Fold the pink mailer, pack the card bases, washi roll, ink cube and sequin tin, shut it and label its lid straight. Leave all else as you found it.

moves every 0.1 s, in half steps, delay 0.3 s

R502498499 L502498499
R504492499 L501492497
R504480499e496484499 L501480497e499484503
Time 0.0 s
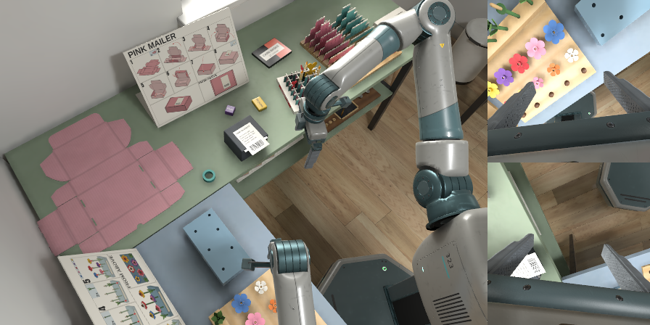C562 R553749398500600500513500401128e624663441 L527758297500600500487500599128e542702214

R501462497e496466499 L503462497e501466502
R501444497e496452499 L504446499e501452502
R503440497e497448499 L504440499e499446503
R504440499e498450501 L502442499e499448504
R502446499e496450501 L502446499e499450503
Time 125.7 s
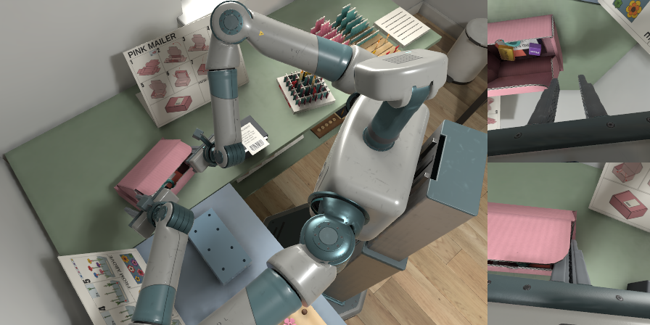C562 R456770405442570542561503579002e497664438 L425750351444571542441502419036e463697239

L534472564431592491500
L535480562436596489500
L535488562443598484500
L533496562448600480500
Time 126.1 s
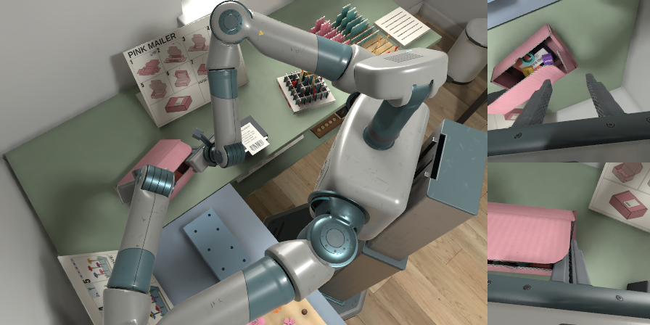C562 R456770406442570542561503579002e497663438 L430740362466589530409477466064e452680257

L533512561453598477500e467482638
L530528553460592476500e474496633
L522546537470566483500
R503498501501500502511 L514558521484538491500
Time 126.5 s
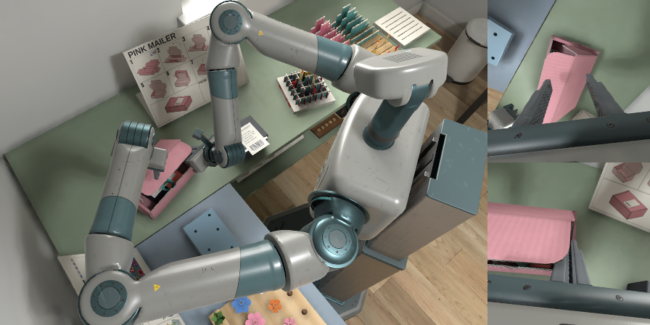C562 R456770406442570542561503579002e497663438 L434739371487598515404484522064e446674274

L507546508
hold
R502498499
R506494498
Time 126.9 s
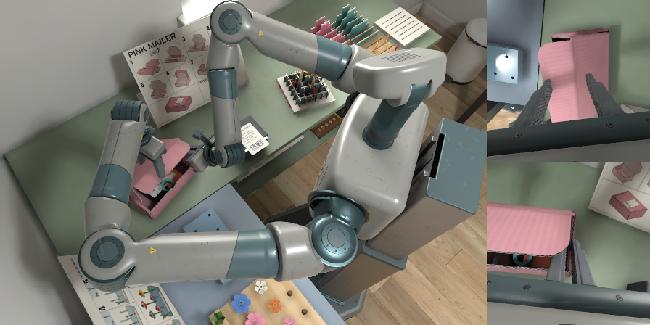C562 R456770406442569542561503579013e497663438 L438747377500600500418500557064e442675292

R521476488e502510518
R541454483497500499503e507514538
R555442512e519498565
R556440550492498496523e541470596 L503500501
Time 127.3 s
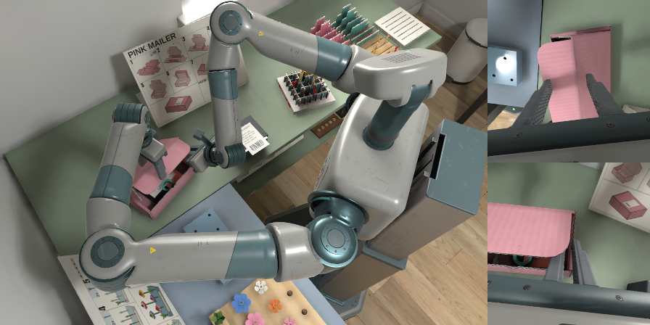C562 R456769405441569542561503579013e497664437 L438749377500600500418500558064e442676293

R526460578479494489500e571460642 L504504501
R489478587465490481500e599470679 L508510497500500500503
R455496587453488475517e617490687 L508514497500502500503
R431504580445486471500e618508666 L508518497
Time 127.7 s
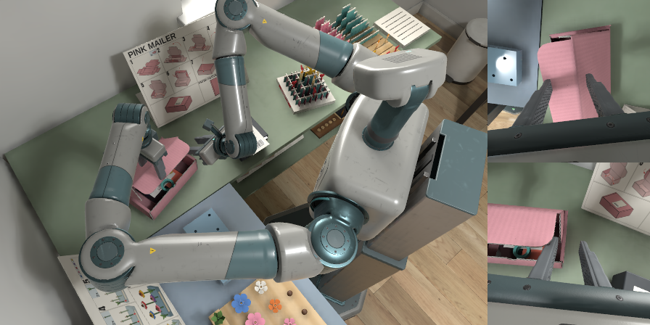C562 R465760408442572540561505579039e500663447 L438749377500600501418500558064e442676293

R416508569440484469504e600524630 L509518497500500500500
R404510547440484469500 L509516495
R396510529443484472500 L509516495
R392514507448486474500e485604516 L507512495
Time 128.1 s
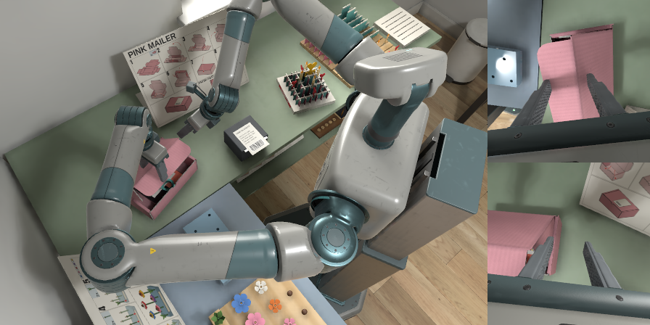C562 R455761424456589510557519580060e522660482 L439752377500600500419500558067e442678292

R391522486454488478500e458632490
R396532465461490480500 L502502499
R403544437472494487500
R412556409482496492500
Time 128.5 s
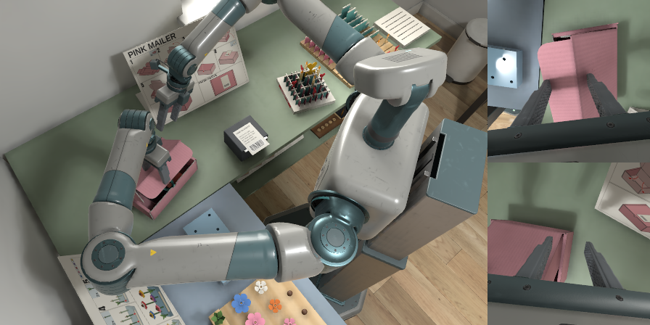C562 R439763428471594481555532577060e525669488 L440755376500600500418500558067e442679291

R423570392
R430578389
R448582408
R465576434
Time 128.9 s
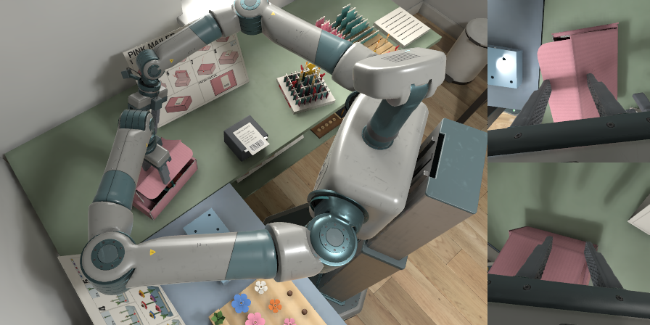C562 R422771418481591464555540573060e513688478 L440755376501600500418500558067e442679291

R483554464
hold
hold
hold
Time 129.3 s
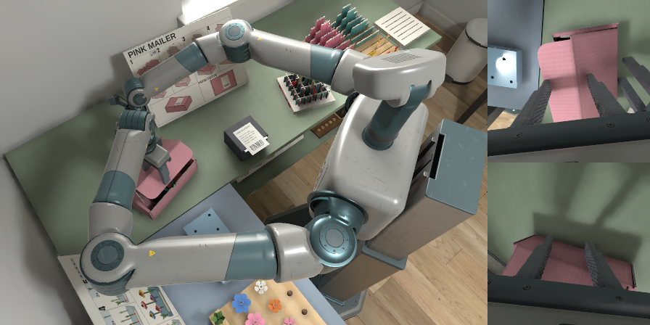C562 R412784403481591464555540573060e502699460 L440755376501600500418500558067e442679292

hold
R510498492
R515498488 L503504501
R515498488 L497522503500500500497
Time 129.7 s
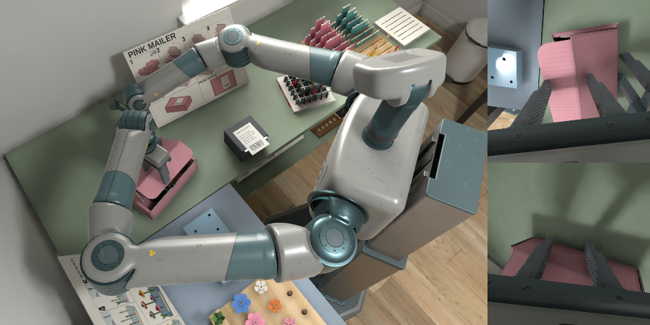C562 R412787402481591464555540573060e501702458 L440755376501600500418500558067e442679291

L492540507501500502495
R504498499500498500500 L492540507505500509500
L494528506511498517496
L497518503515498522500
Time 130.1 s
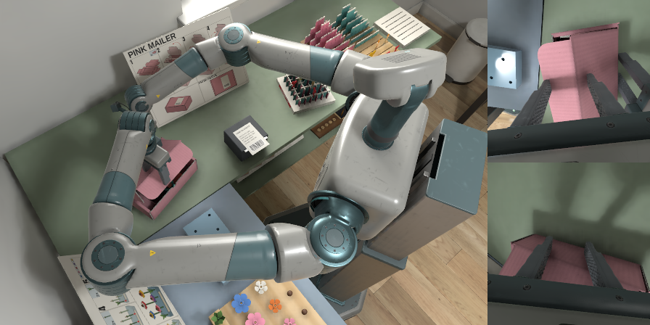C562 R413787400480591464555541573060e501701458 L439757376501600500418500558063e442680292

L499514503518500525495
L501512502520500527500
L499512503521500529494e505514466
L499512503521500529495e505514466
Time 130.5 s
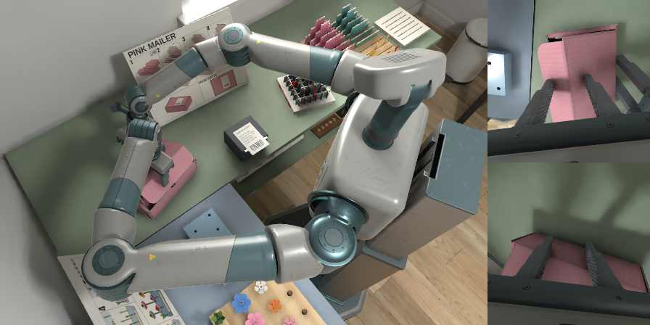C562 R413787400481591464554540574060e501701458 L438762377491599506419490557056e441683290

L499512504521500529496
L501512504521500529497
L501512504521500529496
L501512504518500527500
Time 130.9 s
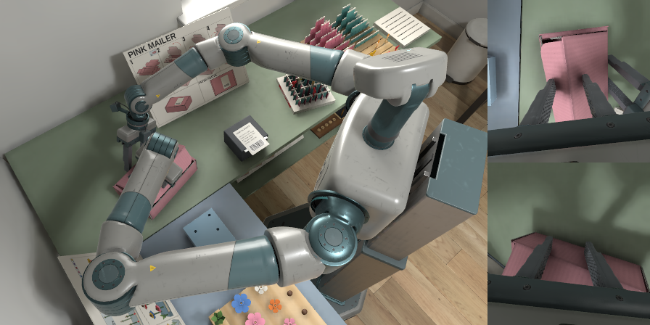C562 R413786400481591464554540574060e501701458 L438764377475595517422470555051e442685283

L501512502518500527500
L503518501518500525500
L506524500517500524500
L506526500515500518500
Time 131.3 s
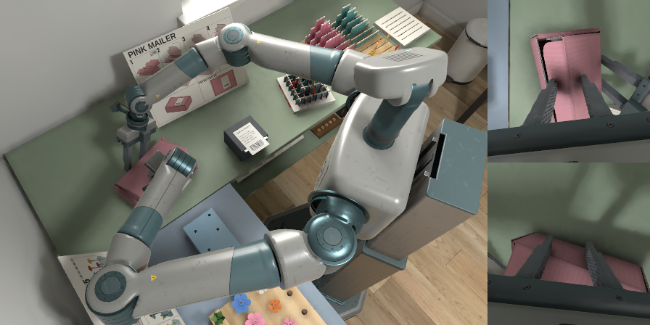C562 R413787400480591464554540574060e501701458 L438766377459586529429450550045e443692278

L508522497511500513508
L508514497499498498500
R506498500 L509508495488500483506e494474513
L511502494479500471500
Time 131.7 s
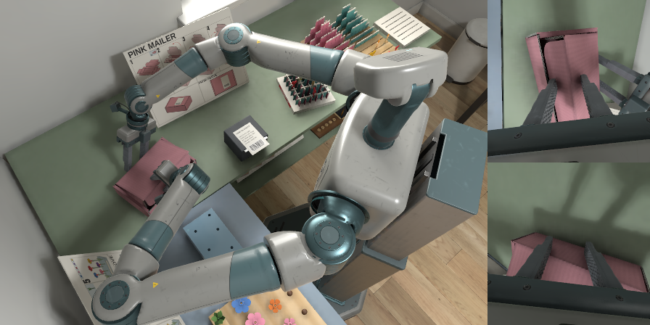C562 R413787400480591464554540574060e501701458 L439770377450579536435439546049e444698275

L514498493475500466506
L516498492474500465500
L517498494477500466505
L518510491482500473500
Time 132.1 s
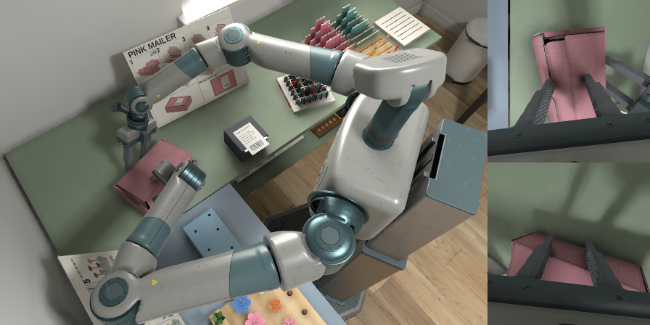C562 R413787400481591464554540574060e502701458 L440772375458586530430449550065e444696276

L518522491486500479500
L516530492488500483500
L512534493488500485500
L509532497
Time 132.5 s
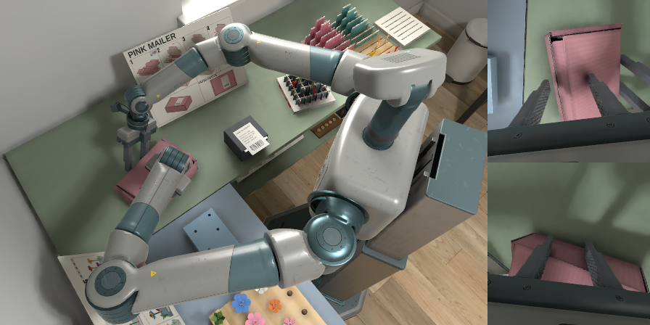C562 R413787400481591464554540574060e501701458 L442772374475595518422469555071e443690281

L506530498
L504520499
hold
L503502501
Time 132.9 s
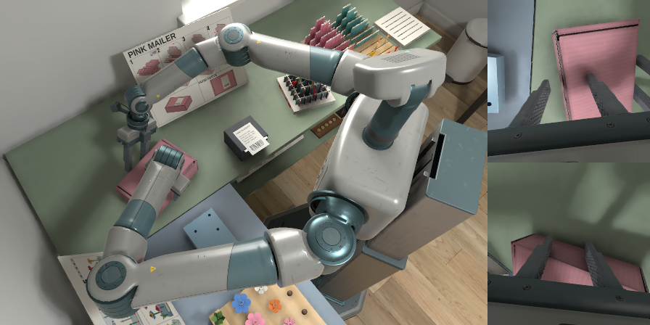C562 R413787400481591464554540574060e501701458 L444778373483598513420478556071e442692283

hold
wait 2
R501498504 L501500504 B499499501
R500498506500502500500 L498500507 B498498503
R500496511 L497500510499502498500e498496511 B498497505
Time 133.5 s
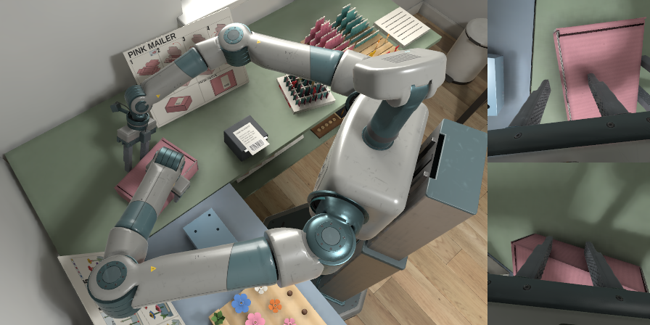C562 R413787400481591464554540574060e501701458 L444780373483598513420479556071e442694284

R498496513501504502500 L495498510499504498500 B497497506
R496498518501504502500 L494498513500504500500 B496496508
R497498520500504500500 L493498515500504500500 B496495509
R496498523500506500500 L490498519500504500500 B495494511
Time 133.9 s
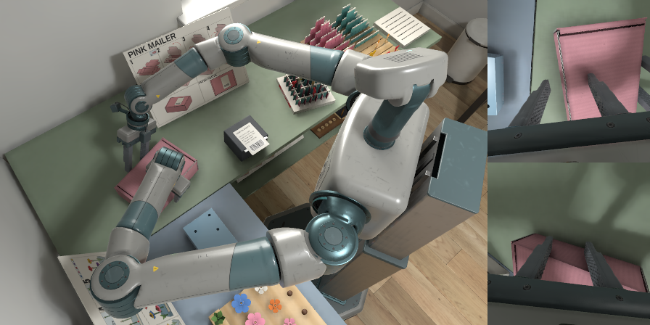C562 R413786400481591464554540574060e501701458 L444780373483598512420479556071e443693284

R493498528500506500500 L487498522500506500500 B494494512
R492498531500506500500 L485498524498508501500 B494493513
R491496535500508500500 L484500525498508501500 B493492514
R492498537500508500500 L483498530500508500500 B492491516
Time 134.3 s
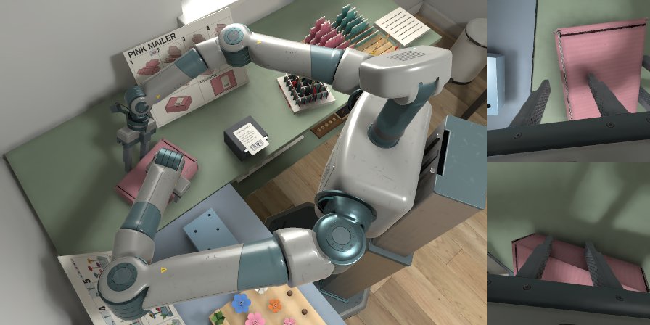C562 R413787399481591464554540574060e502701458 L444780373483598513420479556071e448693283

R492498541500508500500 L482498532500508500500 B492491517
R490498542500508500500 L480498533500508500500 B492490518
R488498543500510500500 L478498533500508500500 B491490519
R487498545501510502500 L477498536501510502500 B490489520
